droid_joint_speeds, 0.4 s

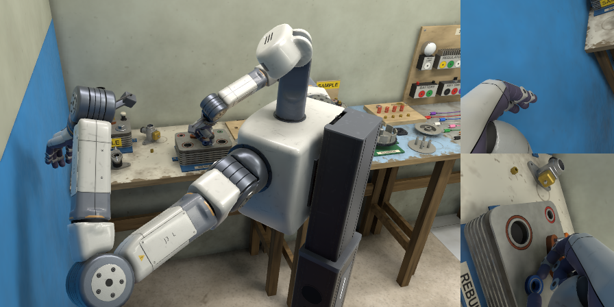R joints 99 48 -112 123 54 -89 82, 489 -236 80, -14 -31 -94, 98 -17 -9, 9, tips 17 30 106, 18 63 108, 7 44 65, -10 42 57, -22 41 52. L joints 24 81 27 127 93 -106 32, 366 389 339, 0 0 -100, -100 4 0, 96, tips 15 12 123, 21 -106 124, 4 -106 125, -13 -107 122, -28 -104 102. Torso joints 654. Base. Camera -361 863 879, 48 -71 -52, -82 -58 3

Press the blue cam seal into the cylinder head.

[-0.02, -0.02, 0.00, -0.03, -0.01, 0.01, 0.00, 1.00, 0.000, 0.000, 0.000, 0.000, 0.000, 0.000, 0.000, 0.000, 0.000, 0.000, 0.000, 0.000, 0.000, 0.000, 0.000, 0.00, 0.00, -0.01, 0.00, 0.00, 0.01, 0.00, 0.00, 0.000, 0.000, 0.000, 0.000, 0.000, 0.000, 0.000, 0.000, 0.000, 0.000, 0.000, 0.000, 0.000, 0.000, 0.000, 0.000, 0.000, 0.000, 0.000]
